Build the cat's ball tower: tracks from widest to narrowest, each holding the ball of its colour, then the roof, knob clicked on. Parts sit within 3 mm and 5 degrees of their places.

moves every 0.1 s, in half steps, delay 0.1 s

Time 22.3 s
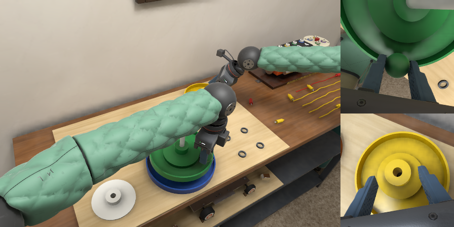C542 R545655466443579522535500594063e689581401 L534648368500600500551500586034e444581280

R484522502500500500470 L499524497500500500510e502520507
R494506500 L501508496500500500509e503516508
R497500497
hold
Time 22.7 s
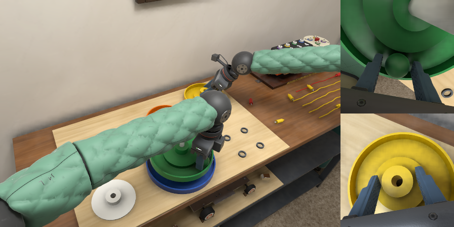C542 R543659467442579522535500594044e685579403 L533652368500600500551500586043e444583280

hold
L501498498
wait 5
L501498496
hold
hold
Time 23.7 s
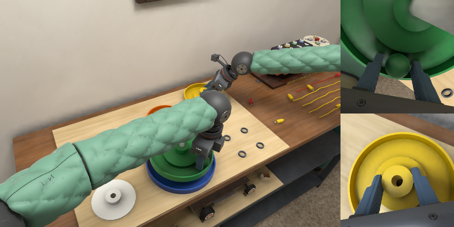C542 R543659467442579522535500594043e685579403 L533652368500600500551500586043e444583280

hold
L501476498
L501452498500500500511
L501420498502508501500
L499396497502516501500
